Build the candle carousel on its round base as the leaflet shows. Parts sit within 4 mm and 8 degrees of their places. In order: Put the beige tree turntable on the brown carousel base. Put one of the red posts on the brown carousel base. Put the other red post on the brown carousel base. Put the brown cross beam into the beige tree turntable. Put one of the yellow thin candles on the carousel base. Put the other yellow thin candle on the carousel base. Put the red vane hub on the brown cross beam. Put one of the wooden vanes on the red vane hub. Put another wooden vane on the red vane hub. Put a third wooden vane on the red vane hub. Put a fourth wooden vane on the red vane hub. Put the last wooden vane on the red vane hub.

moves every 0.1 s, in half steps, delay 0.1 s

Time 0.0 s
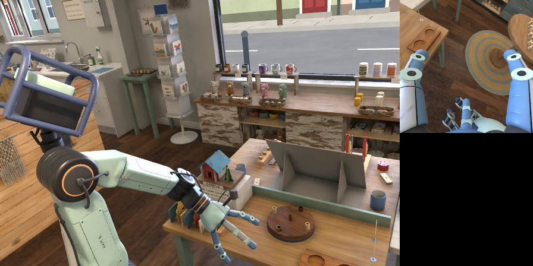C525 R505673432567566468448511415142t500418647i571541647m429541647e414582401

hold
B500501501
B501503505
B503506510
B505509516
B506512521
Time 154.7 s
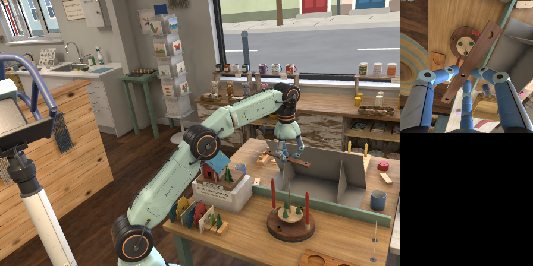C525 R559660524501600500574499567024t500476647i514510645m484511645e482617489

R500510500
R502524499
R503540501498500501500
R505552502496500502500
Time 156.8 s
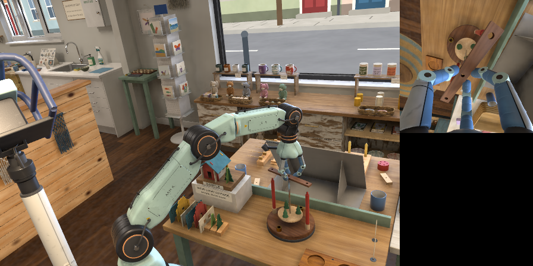C525 R560682524499600497574503567024t500476647i513511646m484510646e482618490

R498510501
R498510501
R500510500
R500510500
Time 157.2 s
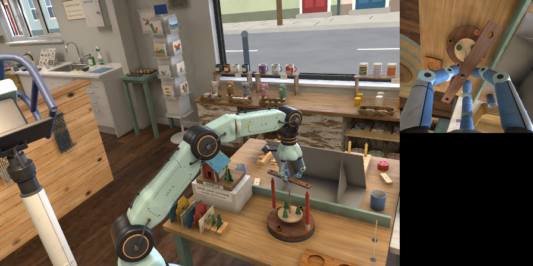C525 R560684524499600497574503567024t500476647i514510645m484511645e482618490

R500510500
R500510500
R500510500
R500510500
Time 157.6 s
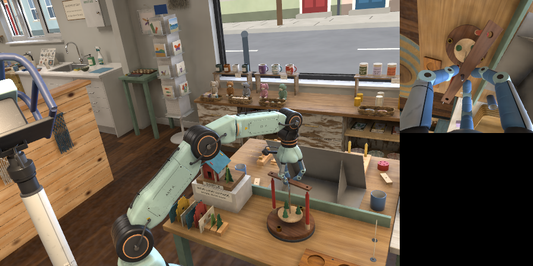C525 R560686524499600497574503567024t500476647i514510645m484511645e482618491

R500510500
R500512500
R500512500
R500510500
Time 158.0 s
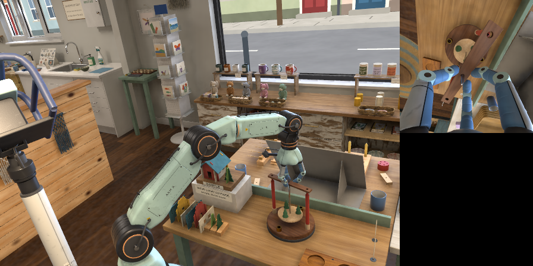C525 R560689524499600497574503567024t500476647i514510645m484511645e482619491

R500510500
R500510500
R500510500
R500510500
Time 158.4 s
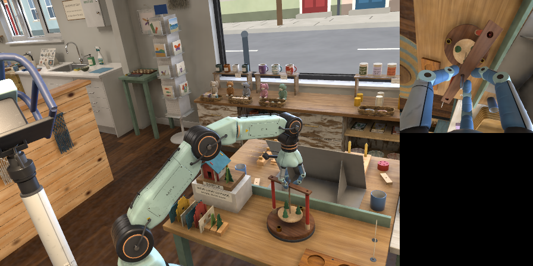C525 R560691524499600497574503567024t500476647i514510645m484511645e482619491

R500510500
R500510500i498497499m500498500
hold
hold
